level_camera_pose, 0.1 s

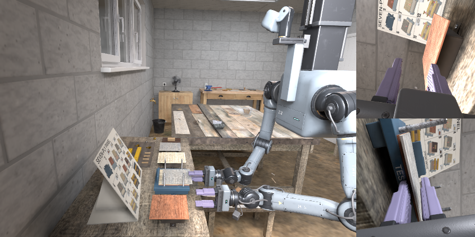R 79 551 998, -100 0 -3, 0 -100 0, 20. L 97 517 759, -100 0 -4, 0 100 0, 42. Base. Camera 597, 1 24 97, 100 -3 0
R520638499400500497500400500020 L524629440400500496500600500042 B500500500

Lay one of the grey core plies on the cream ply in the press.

R522638500400500496500400500020
